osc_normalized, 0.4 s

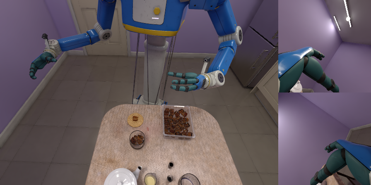R 472 -395 342, 46 87 14, 87 -42 -25, 96, tips 15 -12 123, 21 106 124, 4 106 125. L 405 193 399, 23 -97 7, -89 -24 -39, 96, tips 15 12 123, 21 -106 124, 4 -106 125. Base. Camera 811 210 740, -64 -24 -73, -35 94 0

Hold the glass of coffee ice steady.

[0.005, -0.006, -0.004, 0.000, 0.000, 0.000, -0.51, 0.000, 0.000, 0.000, -0.033, 0.000, 0.000, 0.011, -0.383, -0.301, 0.005, -0.007, -0.001, 0.000, 0.000, 0.000, -1.00, 0.000, 0.000, 0.000, 0.000, 0.000, 0.000, 0.000, 0.000, 0.000, 0.005, -0.008, 0.000]
